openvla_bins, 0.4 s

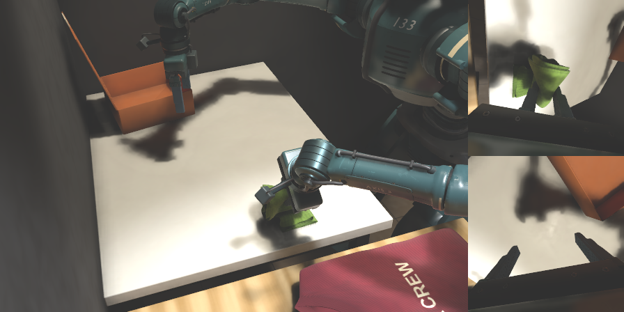R -127 -152 1189, 7 80 59, 5 -60 80, 110. L 110 76 975, -12 32 94, -26 -92 28, 28. Base. Camera 715, -6 -80 -59

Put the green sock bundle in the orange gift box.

128 128 128 128 128 128 255 128 127 127 127 129 127 64 128 128 128
